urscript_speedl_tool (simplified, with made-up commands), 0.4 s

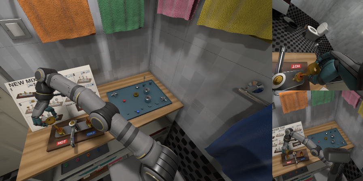R -414 462 275, 0 100 0, -45 0 -89, 33, tips 14 15 104, 20 61 105, 6 60 105. Base. Camera 624, 0 69 72, 100 0 0

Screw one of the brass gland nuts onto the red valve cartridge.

speedl(in_tool([-0.003, 0.000, 0.073, 0.00, 0.00, 0.00]), a=5)
rq_move(199)
set_thumb([0.000, 0.000, 0.000])
set_index([0.000, 0.000, 0.000])
set_middle([0.000, 0.000, 0.000])
set_base([0.000, 0.000, 0.000])
